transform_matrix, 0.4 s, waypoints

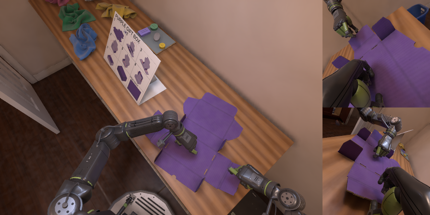R 492 -239 804, 5 17 -98, 18 97 18, 26, tips 16 19 106, 16 77 108, 6 43 74, -10 40 66, -22 39 60. L 494 15 759, 2 0 -100, 0 100 0, 27, tips 16 -17 106, 16 -76 107, 6 -43 75, -10 -40 66, -22 -39 60. Base. Camera 233 -16 1666, 38 25 -89, 56 -83 0
right matrix: -0.983 0.178 0.052 0.492 0.185 0.967 0.174 -0.239 -0.019 0.181 -0.983 0.804; gripper: 0.026; thumb: 0.016 0.019 0.106; index: 0.016 0.077 0.108; middle: 0.006 0.043 0.074; ring: -0.010 0.040 0.066; little: -0.022 0.039 0.060
left matrix: -1.000 0.002 0.015 0.494 0.002 1.000 -0.005 0.015 -0.015 -0.005 -1.000 0.759; gripper: 0.027; thumb: 0.016 -0.017 0.106; index: 0.016 -0.076 0.107; middle: 0.006 -0.043 0.075; ring: -0.010 -0.040 0.066; little: -0.022 -0.039 0.060
base: 0.000 0.000 0.000

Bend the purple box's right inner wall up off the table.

right matrix: -0.982 0.182 0.051 0.491 0.189 0.959 0.212 -0.262 -0.010 0.218 -0.976 0.782; gripper: 0.023; thumb: 0.018 0.020 0.105; middle: 0.006 0.044 0.074; little: -0.021 0.039 0.059
left matrix: -1.000 0.006 0.001 0.493 0.006 1.000 0.003 0.015 -0.001 0.003 -1.000 0.740; gripper: 0.029; thumb: 0.015 -0.017 0.107; index: 0.015 -0.080 0.110; middle: 0.006 -0.043 0.074; little: -0.021 -0.039 0.059
base: 0.000 0.000 0.001
